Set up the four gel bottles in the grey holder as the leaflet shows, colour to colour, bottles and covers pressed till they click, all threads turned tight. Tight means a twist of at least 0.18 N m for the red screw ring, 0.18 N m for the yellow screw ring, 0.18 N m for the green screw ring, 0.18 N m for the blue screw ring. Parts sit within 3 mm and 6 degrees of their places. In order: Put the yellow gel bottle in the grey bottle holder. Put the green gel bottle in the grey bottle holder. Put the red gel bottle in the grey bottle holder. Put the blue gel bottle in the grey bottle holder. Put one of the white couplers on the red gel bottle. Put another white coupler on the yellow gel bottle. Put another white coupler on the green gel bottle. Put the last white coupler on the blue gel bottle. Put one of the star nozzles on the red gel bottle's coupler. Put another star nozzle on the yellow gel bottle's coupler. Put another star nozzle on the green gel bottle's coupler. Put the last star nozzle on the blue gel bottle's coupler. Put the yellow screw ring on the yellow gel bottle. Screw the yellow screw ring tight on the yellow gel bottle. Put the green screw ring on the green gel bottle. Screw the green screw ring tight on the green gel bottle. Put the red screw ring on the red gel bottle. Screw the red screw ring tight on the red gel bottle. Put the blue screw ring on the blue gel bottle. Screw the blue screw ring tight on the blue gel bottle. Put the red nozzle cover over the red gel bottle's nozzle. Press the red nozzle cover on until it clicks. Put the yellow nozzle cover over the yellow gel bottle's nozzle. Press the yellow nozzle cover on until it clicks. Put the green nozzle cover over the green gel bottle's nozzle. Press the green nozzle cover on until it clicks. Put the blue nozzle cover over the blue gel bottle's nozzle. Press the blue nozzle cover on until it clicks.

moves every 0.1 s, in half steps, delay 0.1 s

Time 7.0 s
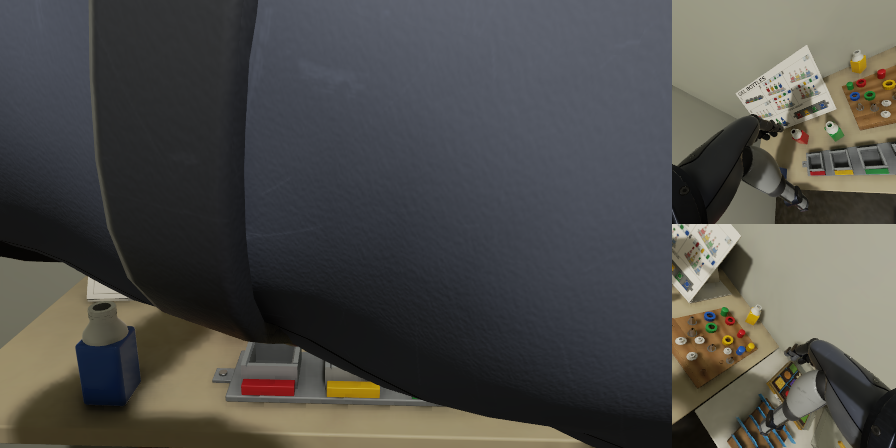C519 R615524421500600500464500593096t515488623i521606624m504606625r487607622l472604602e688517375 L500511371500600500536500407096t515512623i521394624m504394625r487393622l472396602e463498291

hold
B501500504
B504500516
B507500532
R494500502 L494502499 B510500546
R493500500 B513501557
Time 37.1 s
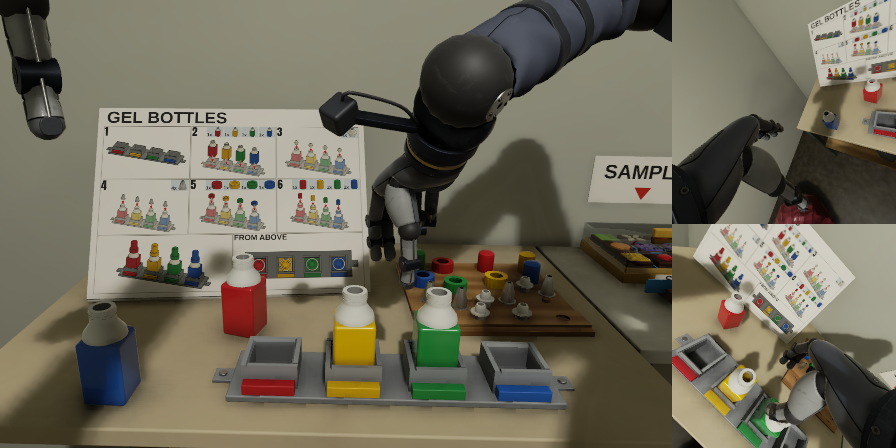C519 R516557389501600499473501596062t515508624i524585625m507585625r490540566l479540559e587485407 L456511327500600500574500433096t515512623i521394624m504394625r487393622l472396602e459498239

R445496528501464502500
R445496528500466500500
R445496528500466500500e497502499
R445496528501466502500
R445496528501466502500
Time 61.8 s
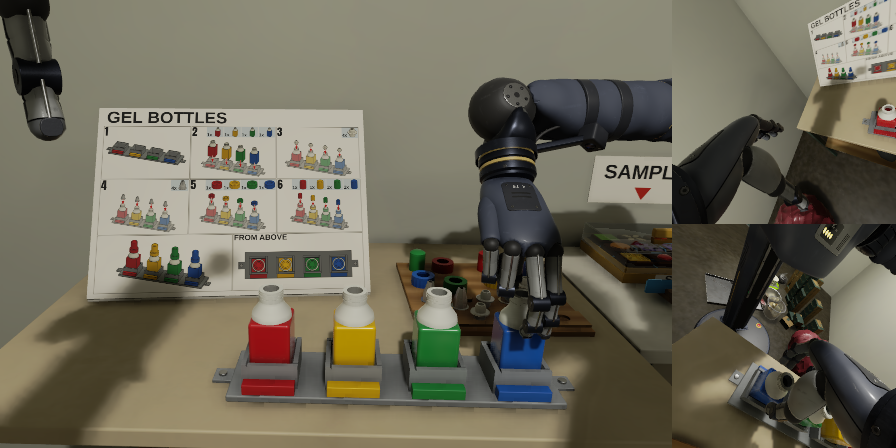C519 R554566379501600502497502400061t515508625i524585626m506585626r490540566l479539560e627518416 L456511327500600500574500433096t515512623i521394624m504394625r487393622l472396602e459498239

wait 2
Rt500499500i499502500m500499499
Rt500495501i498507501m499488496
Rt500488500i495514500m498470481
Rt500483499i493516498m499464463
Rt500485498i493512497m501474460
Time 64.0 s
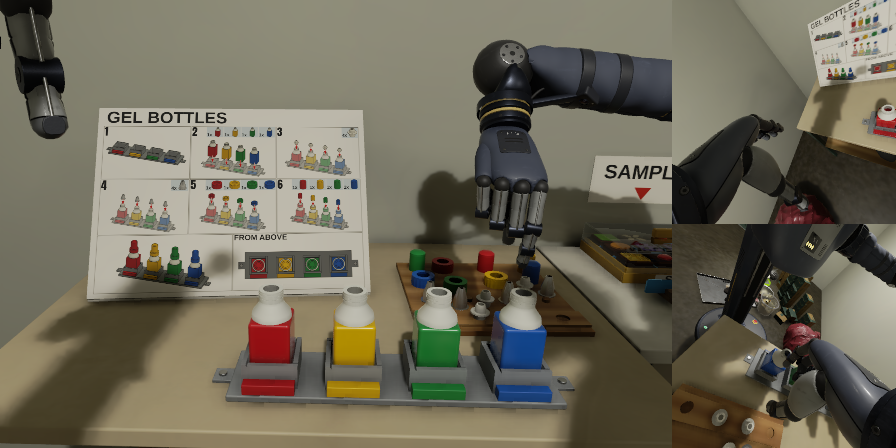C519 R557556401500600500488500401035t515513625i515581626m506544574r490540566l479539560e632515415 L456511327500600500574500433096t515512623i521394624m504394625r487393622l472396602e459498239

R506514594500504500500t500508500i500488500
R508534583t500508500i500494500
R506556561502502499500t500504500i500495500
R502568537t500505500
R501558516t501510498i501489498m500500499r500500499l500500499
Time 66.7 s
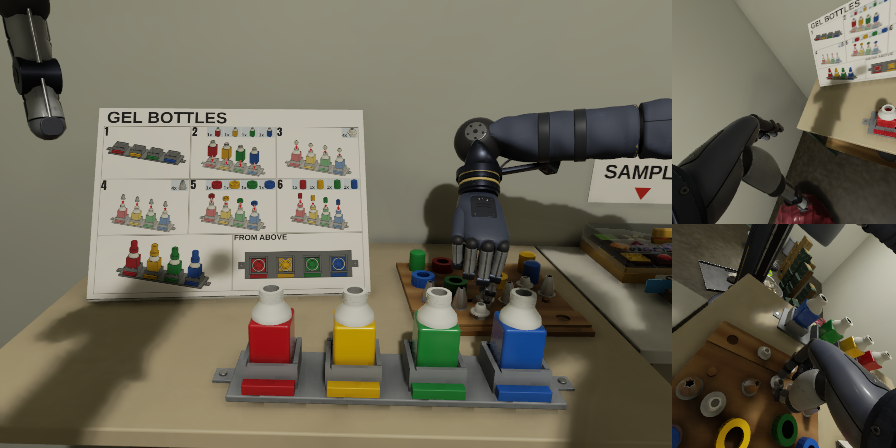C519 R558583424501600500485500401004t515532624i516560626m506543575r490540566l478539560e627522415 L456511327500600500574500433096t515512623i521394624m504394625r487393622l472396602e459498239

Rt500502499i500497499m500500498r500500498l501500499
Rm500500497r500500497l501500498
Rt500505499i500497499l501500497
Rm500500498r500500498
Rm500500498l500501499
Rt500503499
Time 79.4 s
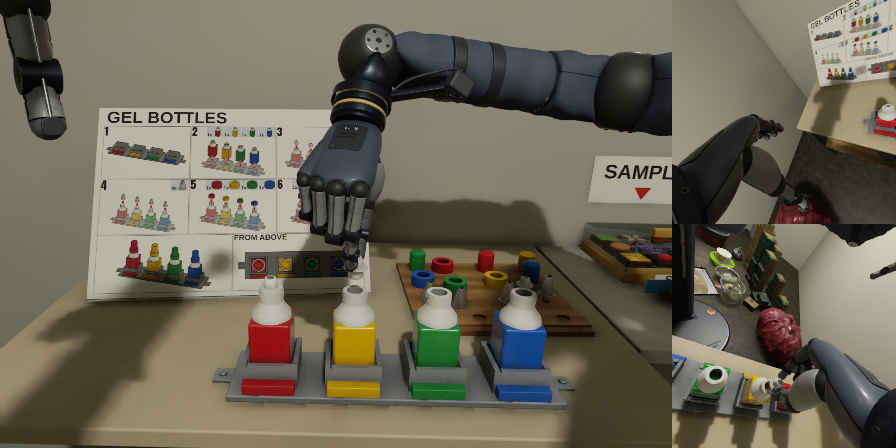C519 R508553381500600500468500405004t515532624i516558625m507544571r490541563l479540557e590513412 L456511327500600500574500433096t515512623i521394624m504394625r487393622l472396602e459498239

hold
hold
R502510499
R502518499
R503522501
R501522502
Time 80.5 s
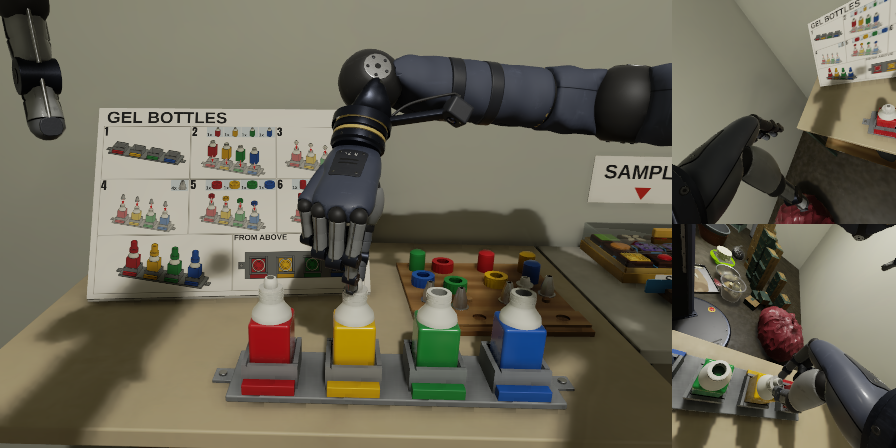C519 R508560381500600500468500405004t515532624i516559625m507544571r490541563l479540557e590517412 L456511327500600500574500433096t515512623i521394624m504394625r487393622l472396602e459498239

Rt499502500i500498500l500500499
Rt500501500i500499500l500500499
Rt500499500i500501500l500500501
Rt501498500i500502500l500500501
Rt501496500i500504500
Rt500495500i499505500
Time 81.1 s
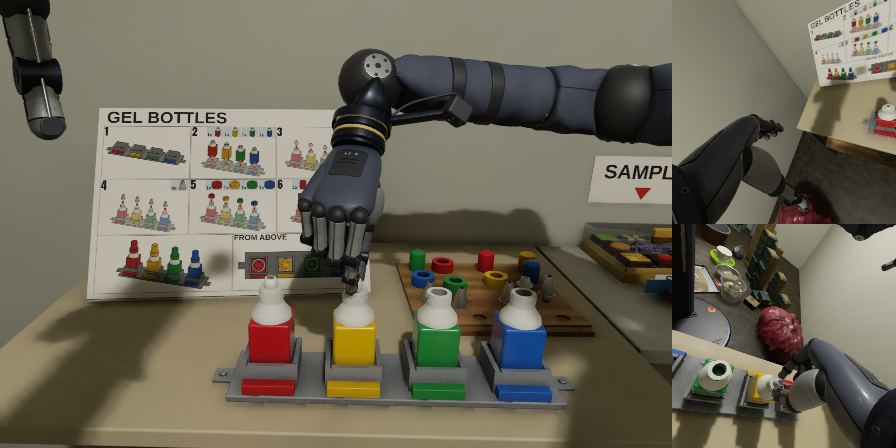C519 R508560381500600500468500405006t515530624i516560626m507544571r490541563l479540557e590517412 L456511327500600500574500433096t515512623i521394624m504394625r487393622l472396602e459498239

Ri499506500m500500502r500500502l500500501
hold
Ri500503500m500500502r500500502
Rm500500502l500499501
Rr500499501
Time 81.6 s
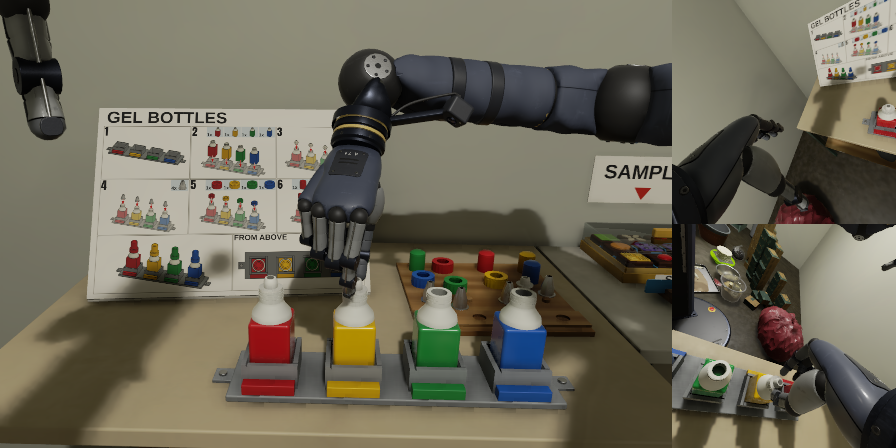C519 R508560381500600500468500405014t515526624i515567626m507544574r490540566l478539559e590517412 L456511327500600500574500433096t515512623i521394624m504394625r487393622l472396602e459498239

Rr500499501
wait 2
R510480505
R525464513
R551476527e547486515
R574502538e573500517
R586516545e583504515
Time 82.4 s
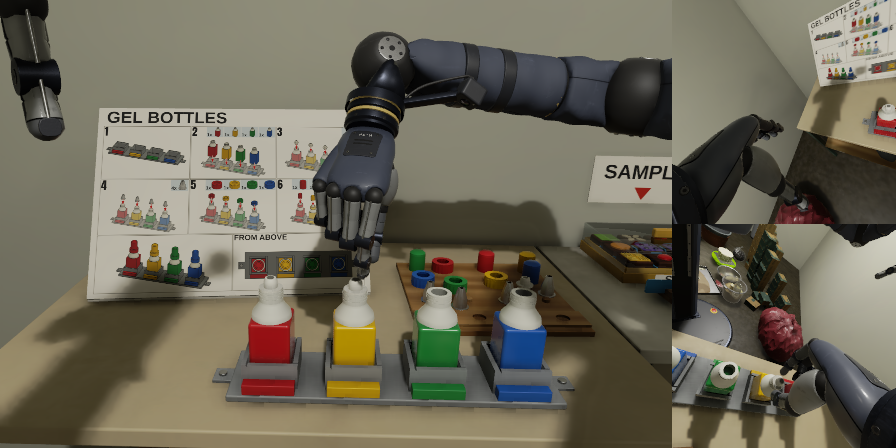C519 R516555386500600500468500405014t515526624i515567626m507544574r490540566l478539559e600515415 L456511327500600500574500433096t515512623i521394624m504394625r487393622l472396602e459498239

R587520547
R586520545
R583520544
R584520546
R586520545
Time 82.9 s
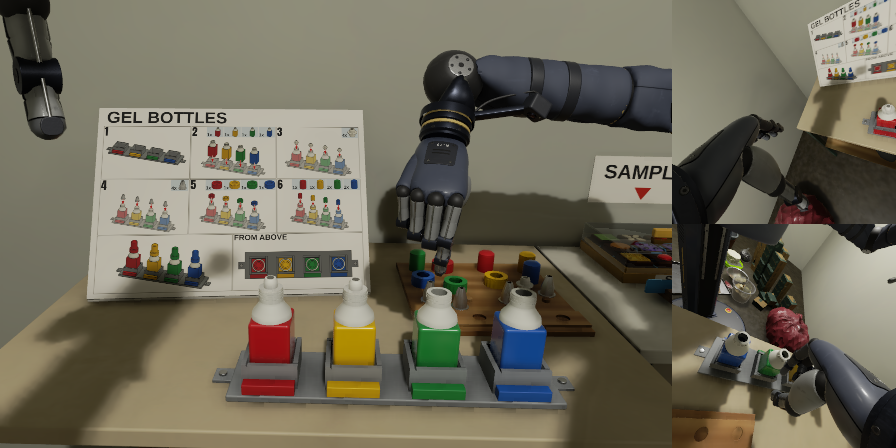C519 R539561398499600500468500405014t515526624i515567626m507544574r490540566l478539559e624517416 L456511327500600500574500433096t515512623i521394624m504394625r487393622l472396602e459498239

R586520545e572496490
R583518544e570494486
R583520544e566494484
R578524540
R554532529
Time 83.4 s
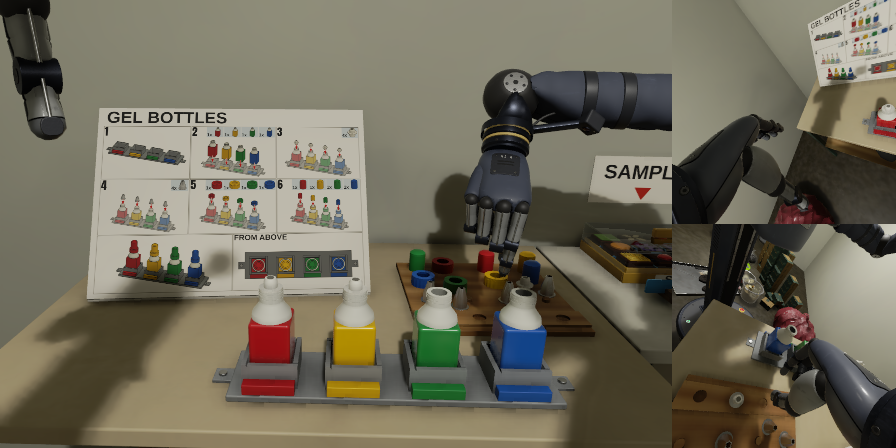C519 R560566409499600500468500405014t515526624i515567626m507544574r490540566l478539559e640516413 L456511327500600500574500433096t515512623i521394624m504394625r487393622l472396602e459498239

R530538517
R512526507
R501508502
hold
hold
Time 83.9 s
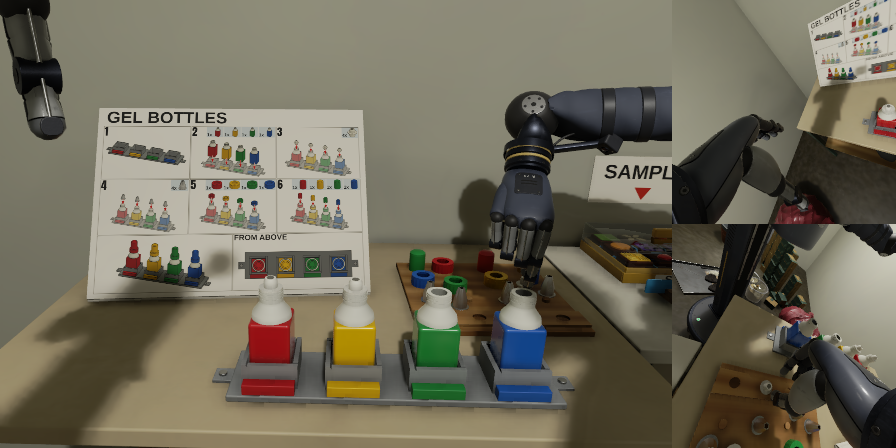C519 R568572414500600500468500405014t515526624i515567626m507544574r490540566l478539559e645517411 L456511327500600500574500433096t515512623i521394624m504394625r487393622l472396602e459498239

hold
R499518498
R499534498
R500540500
R500538500
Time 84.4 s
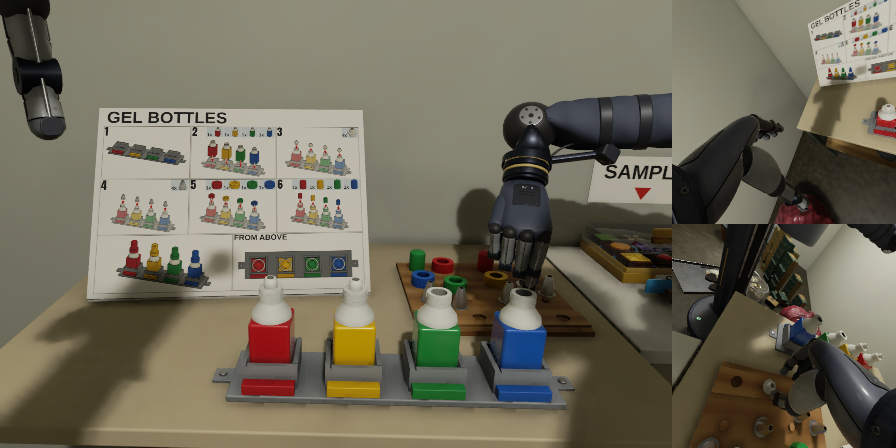C519 R568578413500600500468500405014t515526624i515567626m507544574r490540566l478539559e644519411 L456511327500600500574500433096t515512623i521394624m504394625r487393622l472396602e459498239

R500532500
R500520500
R500508500
hold
hold
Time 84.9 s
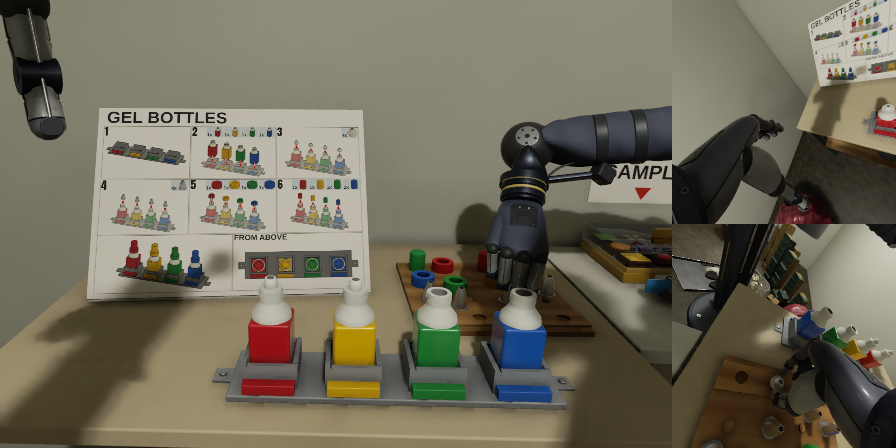C519 R568583413500600500468500405014t515526624i515567626m507544574r490540566l478539559e644520411 L456511327500600500574500433096t515512623i521394624m504394625r487393622l472396602e459498239

Rt500505500i500495500
hold
R500500500t500505500i500494500
Rt500505500i501494500
Rt500504500i501494500
Rt500505500i501494500
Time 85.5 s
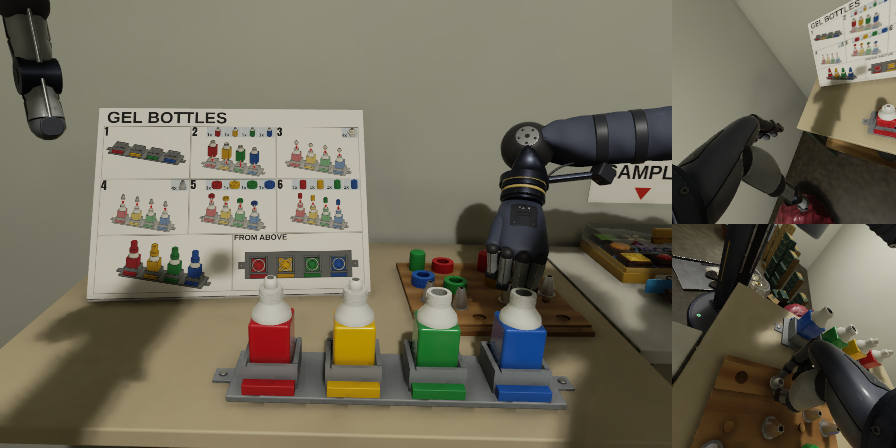C519 R568583413500600500468500405004t515532625i516560626m507544574r490540566l478539559e644520411 L456511327500600500574500433096t515512623i521394624m504394625r487393622l472396602e459498239

Rt500503499i500496499m500500499
Rm500500498r500500498l501500499
Rm500500497l501500498
Rr500501498
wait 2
R500494500
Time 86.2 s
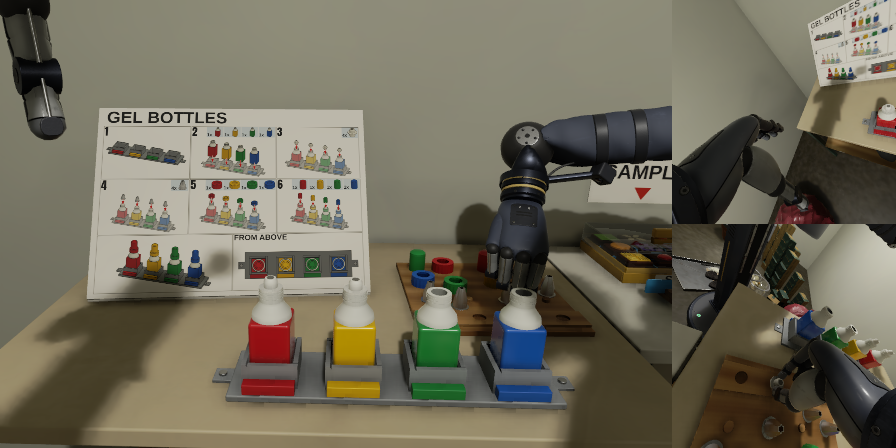C519 R568583413500600500468500405004t515532625i516559626m507544571r490541563l479539557e644520411 L456511327500600500574500433096t515512623i521394624m504394625r487393622l472396602e459498239

R499486498
R493474493
R482466483
R462458467
R444452453e465488513
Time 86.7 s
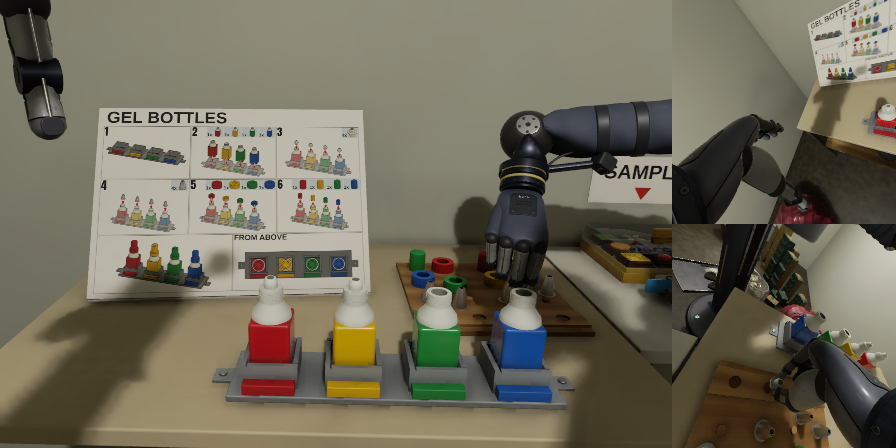C519 R566578412500600500468500405004t515532625i516559626m507544571r490541563l479539557e644519411 L456511327500600500574500433096t515512623i521394624m504394625r487393622l472396602e459498239

R437448446
R436448444
R436448444
R437448446
R437448446
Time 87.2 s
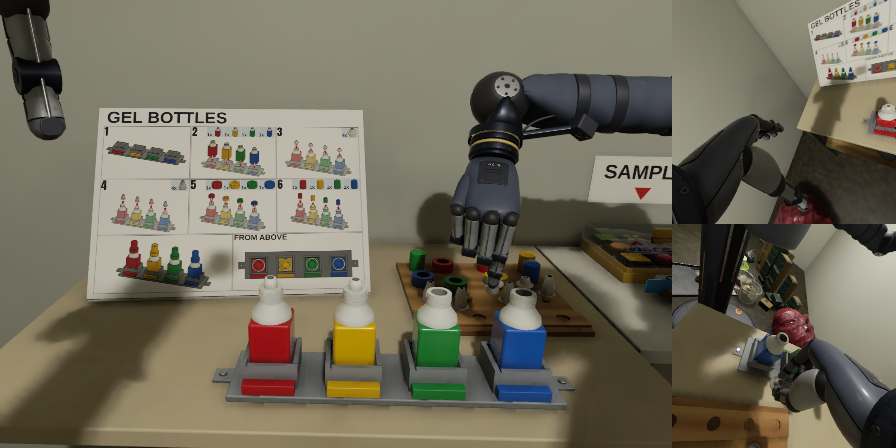C519 R548563396500600500468500405004t515532625i516559626m507544571r490541563l479539557e628517415 L456511327500600500574500433096t515512623i521394624m504394625r487393622l472396602e459498239

R436448444e436482508
R437452443e429476505
R443460448
R462488467
R481514486
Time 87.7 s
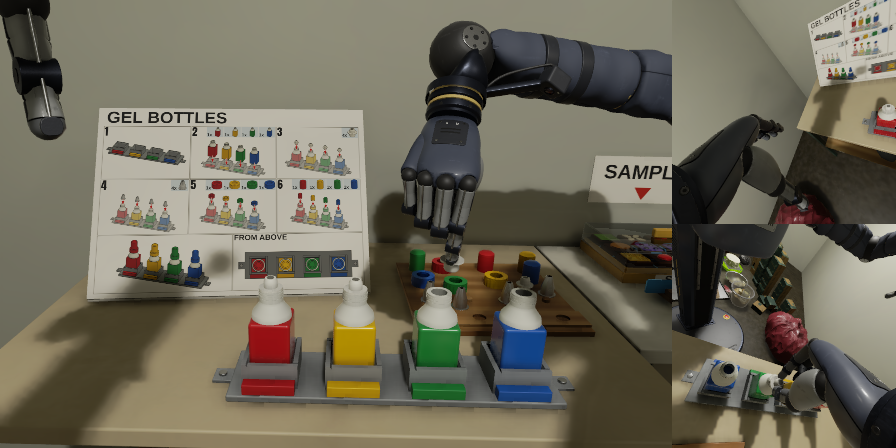C519 R532551381500600500468500405004t515532625i516559626m507544571r490541563l479539557e612513417 L456511327500600500574500433096t515512623i521394624m504394625r487393622l472396602e459498239

R495518496
R500508500
hold
hold
hold
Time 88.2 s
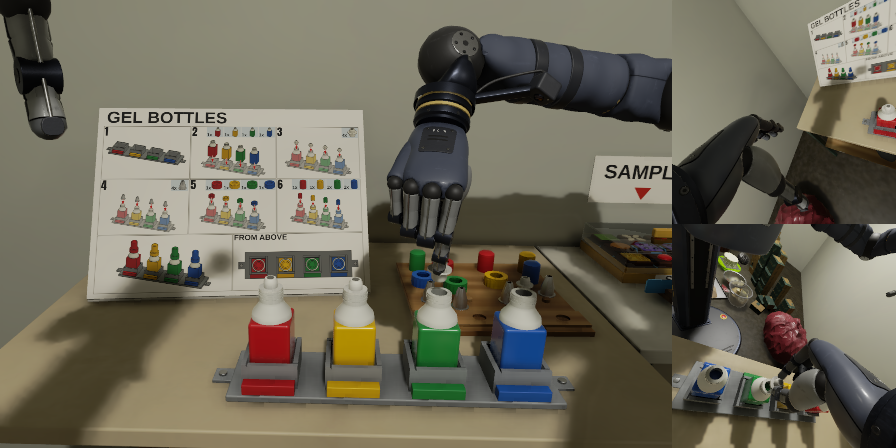C519 R530553381500600500468500405004t515532625i516559626m507544571r490541563l479539557e611514416 L456511327500600500574500433096t515512623i521394624m504394625r487393622l472396602e459498239

hold
hold
R502510499
R503518498
R503522498
R501522502
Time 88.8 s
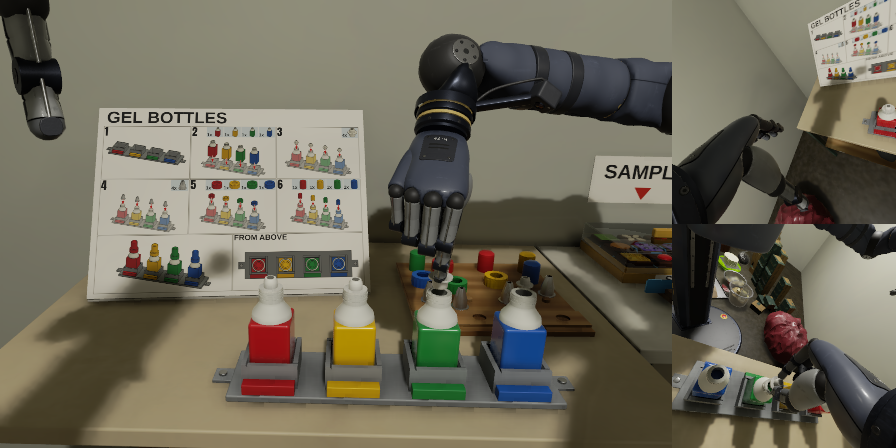C519 R531557380500600500468500405004t515532625i516559626m507544571r490541563l479539557e612515416 L456511327500600500574500433096t515512623i521394624m504394625r487393622l472396602e459498239

R500518500
R500514500
hold
hold
hold
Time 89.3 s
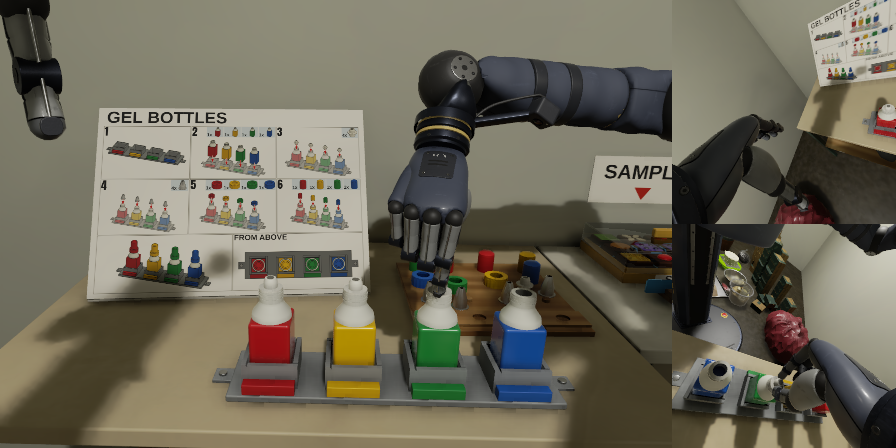C519 R531560380500600500468500405004t515532625i516559626m507544571r490541563l479539557e612517416 L456511327500600500574500433096t515512623i521394624m504394625r487393622l472396602e459498239

Rt500502499i500498499m500500499r500500499l500501499
Rt500501500i500499500l500500499
Rt500499500i500501500m500500501r500500501l500499500
Rt500498500i500502500m500500501r500500501l500499501
Rt500497500i499504500
Rt500495500i499505500
Rt500495500i499507500m500500501r500500501l500500501
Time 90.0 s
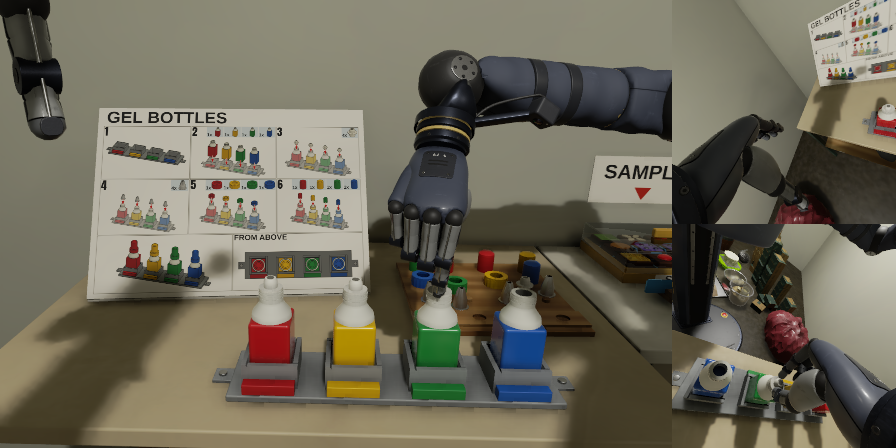C519 R531560380500600500468500405007t515530625i515561626m507544572r490541564l479539557e612517416 L456511327500600500574500433096t515512623i521394624m504394625r487393622l472396602e459498239

Rt500498500m500500502r500500502
Rl500500501
Rl500500501
hold
Rm499499501
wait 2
R509478511
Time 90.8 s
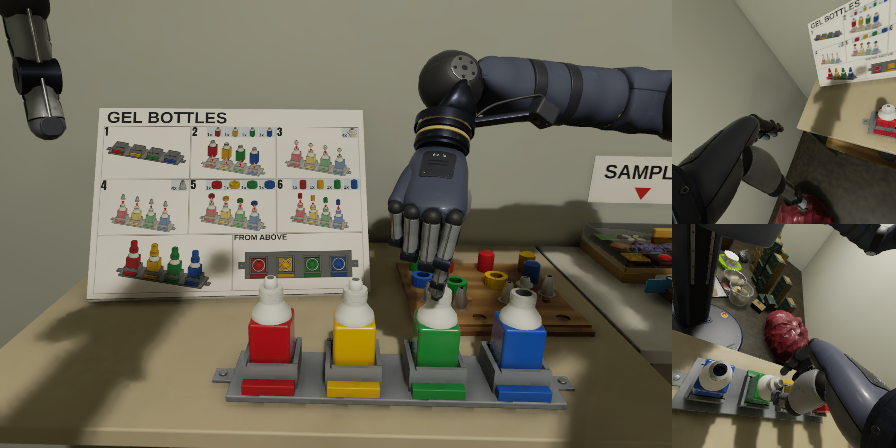C519 R531560380500600500468500405014t515526625i515567626m506543575r490541565l478539559e612517416 L456511327500600500574500433096t515512623i521394624m504394625r487393622l472396602e459498239

R523462528500496500500
R545474552500490500500e539484501
R562500572501486497500e552492500
R569512582499486498500e553502497
R568514584500486500500e547504496
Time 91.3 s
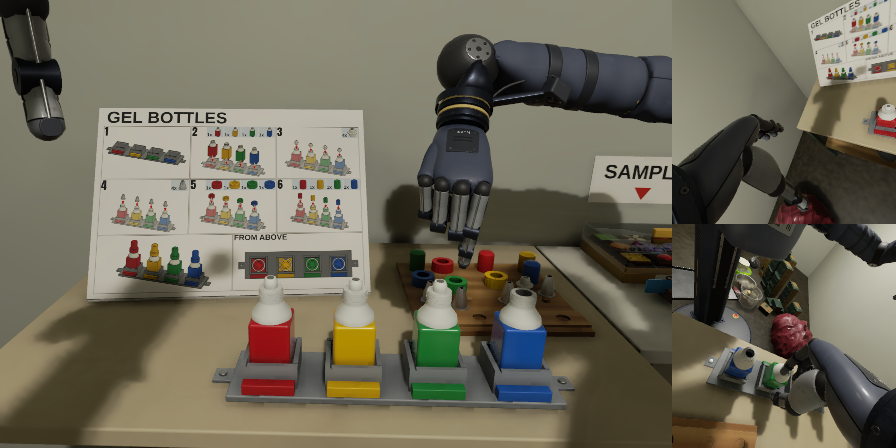C519 R543556395500600500477500403014t515526625i515567626m506543575r490541565l478539559e623515416 L456511327500600500574500433096t515512623i521394624m504394625r487393622l472396602e459498239

R570512583502484499500e542502495
R571514581501484497500e533500496
R569514582500486500500e528496496
R568512584500486500500
R569512582502484499500
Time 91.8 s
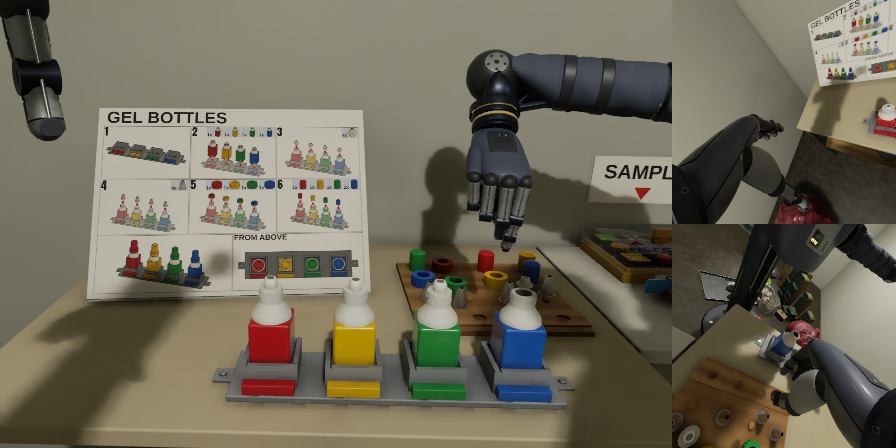C519 R562559418500600499490499400014t515526625i515567626m506543575r490541565l478539559e633515415 L456511327500600500574500433096t515512623i521394624m504394625r487393622l472396602e459498239

R568516580502484499500
R561530573502486499500
R550544560501490497500
R531550537501494497500
R512548516502496499500
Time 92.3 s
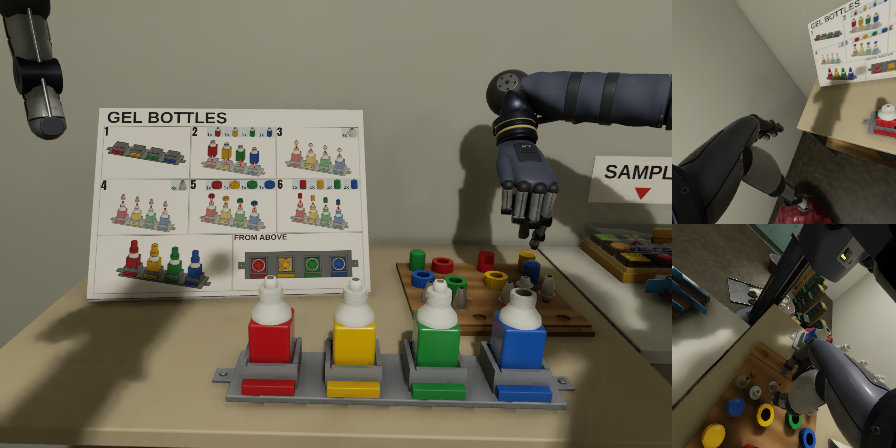C519 R577567435500600499501499400014t515526625i515567626m506543575r490541565l478539559e635516414 L456511327500600500574500433096t515512623i521394624m504394625r487393622l472396602e459498239

R502530503
hold
hold
hold
hold
R500518500e498496501
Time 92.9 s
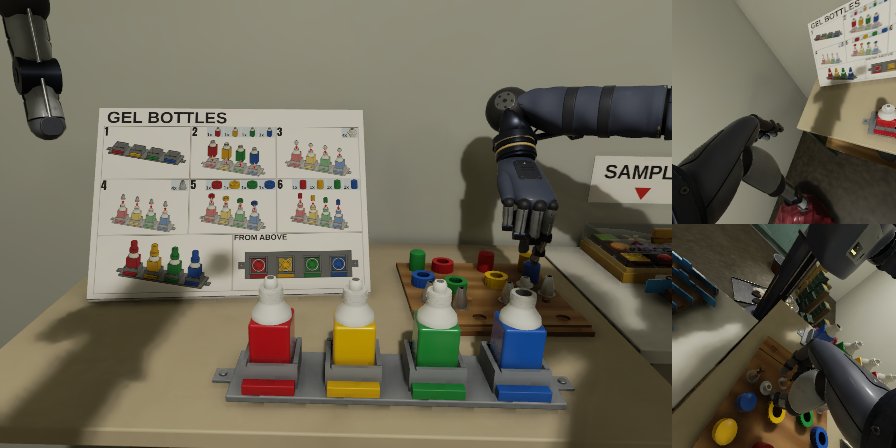C519 R578572436501600500502500400014t515526625i515567626m506543575r490541565l478539559e634519414 L456511327500600500574500433096t515512623i521394624m504394625r487393622l472396602e459498239

R498536501e496502500
R498542501
R499538498
R500530500
R502518499
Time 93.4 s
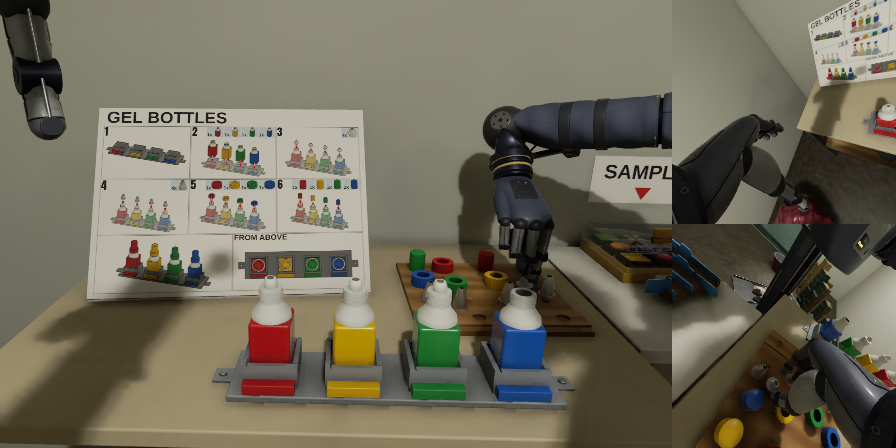C519 R577581436501600500502500400014t515526625i515567626m506543575r490541565l478539559e632521414 L456511327500600500574500433096t515512623i521394624m504394625r487393622l472396602e459498239

R502508499
R500502500
hold
hold
Rt500505500i501494500
Rt500506500i501493500
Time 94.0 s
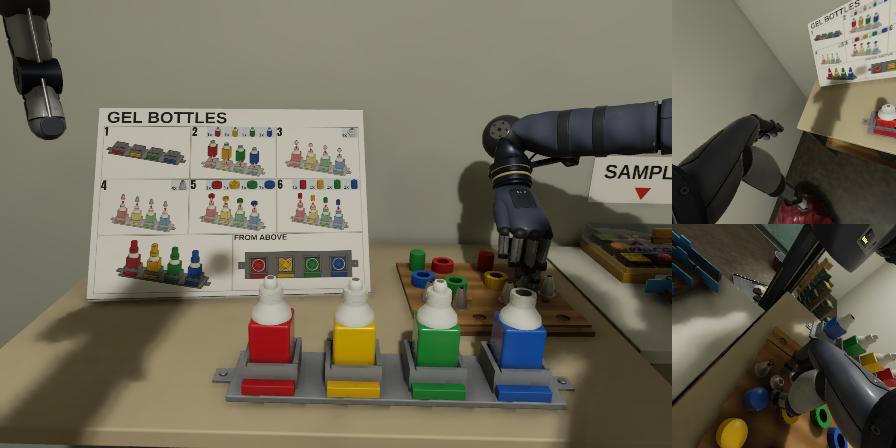C519 R577583436501600500502500400012t515527625i515566626m506543575r490541565l478539559e632521414 L456511327500600500574500433096t515512623i521394624m504394625r487393622l472396602e459498239

Rt500506500i501493500
Rt500505500i501493500
Rt500505500i501493500
Rt500502499i500496499
Rt500504499i500495498m500500498r500500499l501501499
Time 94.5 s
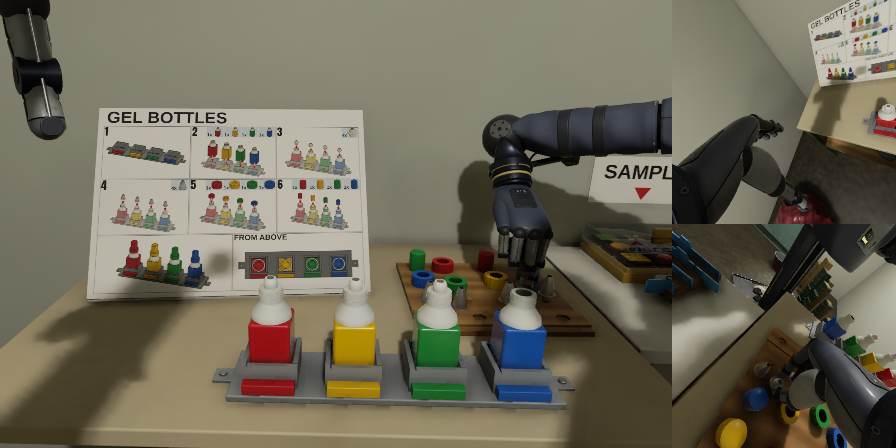C519 R577583436501600500502500400004t515532625i516558627m506543574r490541565l478539559e632521414 L456511327500600500574500433096t515512623i521394624m504394625r487393622l472396602e459498239

Ri500496498r500500498
Rm500500497l500501498
Rr500500498
hold
hold
R500494500
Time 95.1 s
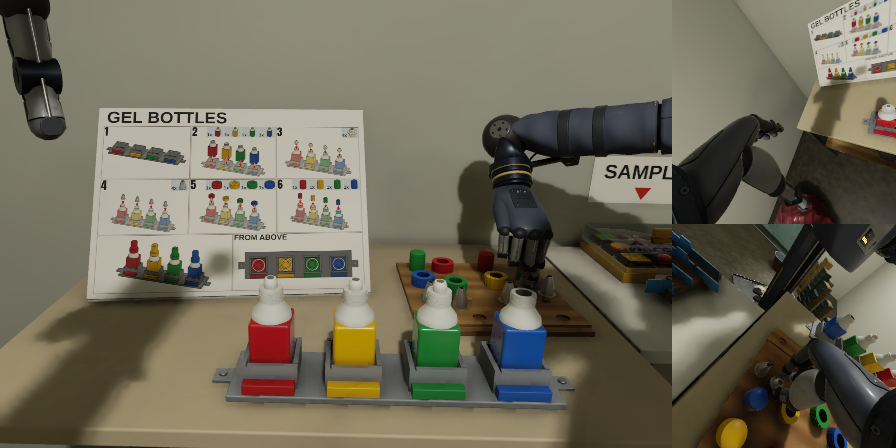C519 R577583436501600500502500400004t515532625i516558626m506543571r491541563l478540557e633521414 L456511327500600500574500433096t515512623i521394624m504394625r487393622l472396602e459498239

R500484500
R499468498
R496454491
R487446468
R475446442
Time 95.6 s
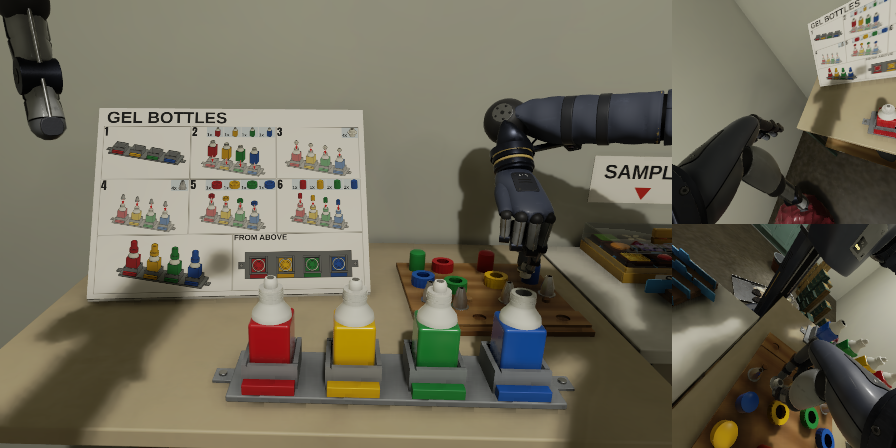C519 R577575435500600500502500400004t515532625i516558626m506543571r491541563l478540557e634519414 L456511327500600500574500433096t515512623i521394624m504394625r487393622l472396602e459498239

R468452423
R465458416
R463460412e504488500
R463462412e498488501
R463464412e486488504
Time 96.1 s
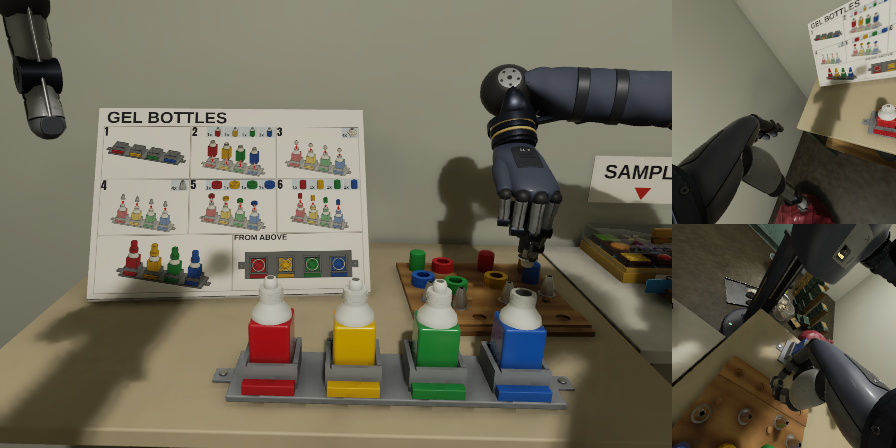C519 R566562411501600501502501400004t515532625i516558626m506543571r491541563l478540557e636515414 L456511327500600500574500433096t515512623i521394624m504394625r487393622l472396602e459498239

R461464413
R462462415498500501500
R462462415
R464466414
R466472422
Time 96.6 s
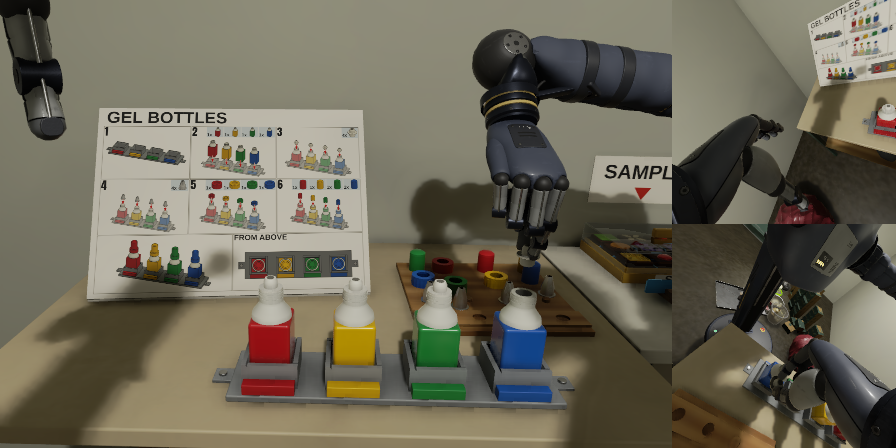C519 R556552387500600501502501400004t515532625i516558626m506543571r491541563l478540557e628514416 L456511327500600500574500433096t515512623i521394624m504394625r487393622l472396602e459498239

R478496447
R489518476
R498520494e500500500
R500508500
hold
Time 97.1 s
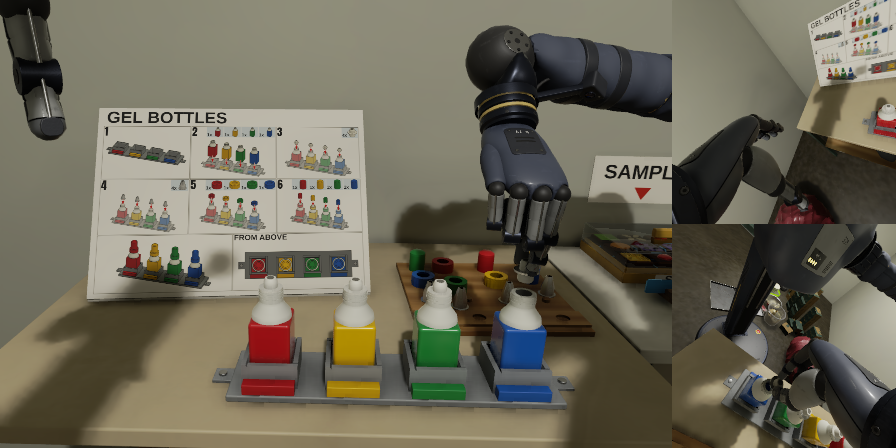C519 R553553380500600500502500400004t515532625i516558626m506543571r491541563l478540557e625514416 L456511327500600500574500433096t515512623i521394624m504394625r487393622l472396602e459498239

hold
hold
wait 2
R502510499
R502520496
R501524497
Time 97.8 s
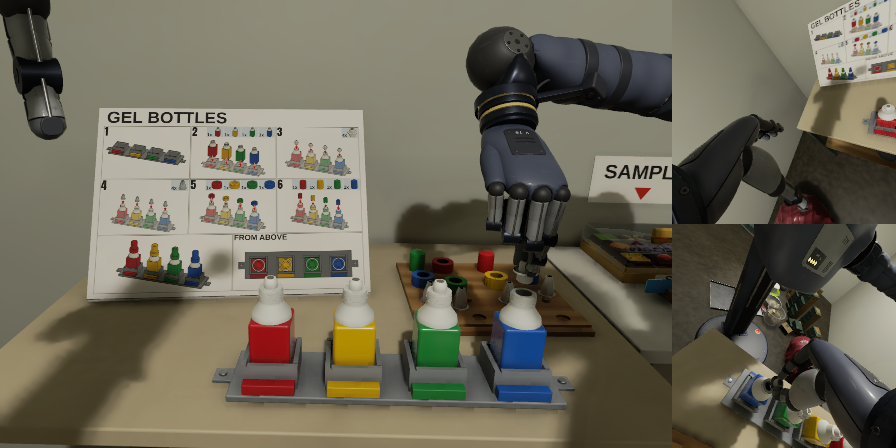C519 R553555379500600500502500400004t515532625i516558626m506543571r491541563l478540557e625515416 L456511327500600500574500433096t515512623i521394624m504394625r487393622l472396602e459498239

R500522500
R500520500
R500514500
R500506500
hold
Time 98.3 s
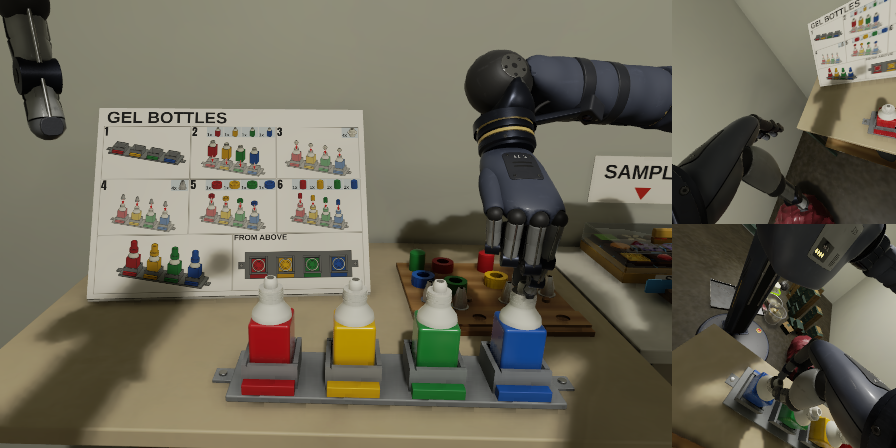C519 R553560379500600500502500400004t515532625i516558626m506543571r491541563l478540557e625516416 L456511327500600500574500433096t515512623i521394624m504394625r487393622l472396602e459498239

hold
Rt500503499i500498499m500500499
Rt500501500i500499500
Rt500499500i500501500m500500501
Rt500498500i500502500m500500501
Rt500496500i499504500
R500502500t500495500i499505500
Rt500493500i499510500m500500501r500500502l500500501
Rt500496499i499510499
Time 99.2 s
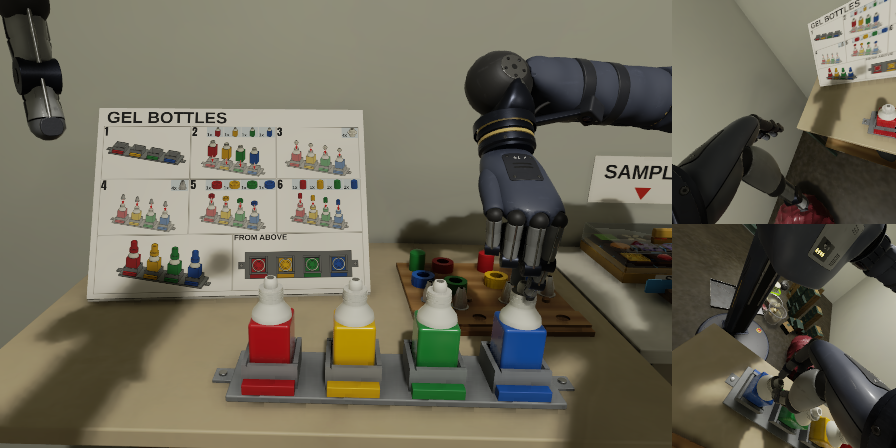C519 R553560379500600500502500400011t514527625i515562626m506544572r491541563l478540557e625516416 L456511327500600500574500433096t515512623i521394624m504394625r487393622l472396602e459498239

Rt501500499i500505499m500500502l500500502
Ri500499500r500500502
hold
Rt500501500l501499501
Ri500499500
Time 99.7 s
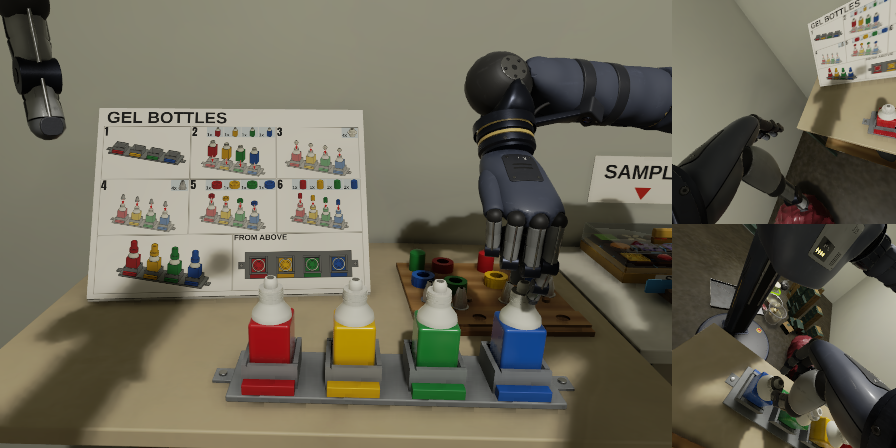C519 R553560379500600500502500400014t515526624i515568625m506544574r491541566l478539559e625516416 L456511327500600500574500433096t515512623i521394624m504394625r487393622l472396602e459498239

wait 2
Rt500499501i500502501m500500501
Rt500491502i501511502m500501512
Rt500478502i501522502m499509532
Rt500468499i504529499m498537546
Rt500471497i508525497m499558536
Ri507516497m501545517
